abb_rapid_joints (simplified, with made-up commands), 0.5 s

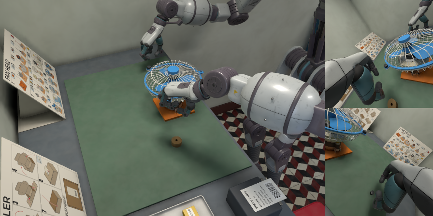R joints 2 37 13 116 46 -72 -7, 527 -434 76, 0 1 -100, 97 24 0, 15, tips 24 33 133, 26 84 135, 8 54 93. L joints 71 50 -80 114 49 -39 25, 632 43 159, 14 -16 -98, -65 73 -21, 11, tips 24 -36 134, 26 -80 136, 9 -54 92. Torso joints 550. Base. Camera 943 701 844, -28 -68 -68, -92 40 -2
T_ROB_R: MoveAbsJ [1.6,37.2,12.8,115.7,45.7,-71.6,-7.3], v10, fine, tool0;
T_ROB_R: g_MoveTo 15.4;
T_ROB_R: Set_thumb [24.1,33.1,133.0];
T_ROB_R: Set_index [25.6,83.8,135.2];
T_ROB_R: Set_middle [8.0,54.0,92.8];
T_ROB_L: MoveAbsJ [71.1,49.7,-80.0,113.8,48.7,-38.9,24.6], v10, fine, tool0;
T_ROB_L: g_MoveTo 10.8;
T_ROB_L: Set_thumb [23.7,-35.6,133.6];
T_ROB_L: Set_index [25.9,-79.9,135.6];
T_ROB_L: Set_middle [8.8,-53.9,92.2];
Set_torso [549.9];
Set_base [0.0,0.0,0.0];

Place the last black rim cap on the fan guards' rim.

T_ROB_R: MoveAbsJ [1.1,36.1,11.5,113.3,44.6,-68.7,-8.9], v60, fine, tool0;
T_ROB_R: g_MoveTo 15.6;
T_ROB_R: Set_thumb [24.2,33.3,133.0];
T_ROB_R: Set_index [25.6,83.9,135.1];
T_ROB_R: Set_middle [8.5,54.0,92.1];
T_ROB_L: g_MoveTo 10.5;
T_ROB_L: Set_thumb [23.8,-35.7,133.6];
T_ROB_L: Set_index [25.9,-79.9,135.5];
T_ROB_L: Set_middle [8.8,-53.9,92.4];
